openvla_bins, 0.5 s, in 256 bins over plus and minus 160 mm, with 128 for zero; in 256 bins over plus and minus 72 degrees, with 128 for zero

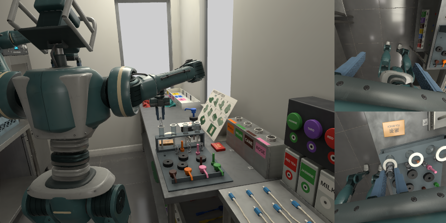R -38 35 1248, 6 96 28, 98 -11 16, 20. L -484 -174 1065, 5 96 28, 100 -2 -9, 110. Base. Camera 595, -5 -96 -28

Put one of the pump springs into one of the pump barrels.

130 156 137 128 128 128 41 128 128 128 128 128 128 255 128 128 128
